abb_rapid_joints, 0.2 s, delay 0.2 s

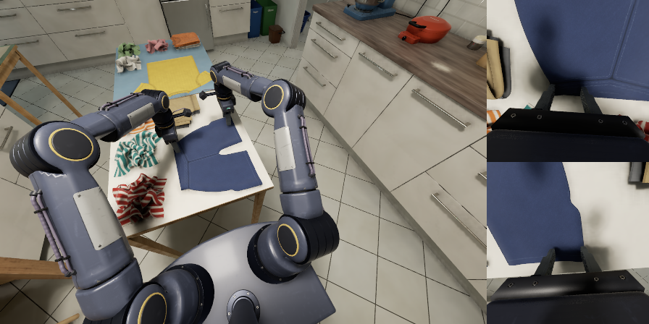R joints 4 61 19 46 -37 78 -73, 655 -201 848, 0 0 -100, 100 -5 0, 50. L joints -13 57 10 64 -29 69 -61, 588 50 848, 0 0 -100, -100 5 0, 50. Torso joints 440. Base. Head -23 57. Camera 39 -28 1441, 50 -21 -84, -39 -92 0
T_ROB_R: MoveAbsJ [4.2,61.4,18.7,46.4,-37.3,78.5,-72.6], vmax, fine, tool0;
T_ROB_R: g_MoveTo 49.7;
T_ROB_L: MoveAbsJ [-12.9,57.3,9.8,63.8,-29.3,68.9,-60.9], vmax, fine, tool0;
T_ROB_L: g_MoveTo 50.0;
Set_torso [439.9];
Set_base [0.0,0.0,0.0];
Set_head [-22.8,56.6];

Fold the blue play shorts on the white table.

T_ROB_R: MoveAbsJ [4.6,61.7,18.5,47.4,-37.4,77.1,-72.4], vmax, fine, tool0;
T_ROB_L: MoveAbsJ [-13.0,58.1,9.7,64.3,-29.5,67.7,-60.4], vmax, fine, tool0;
Set_base [-0.1,0.0,0.0];
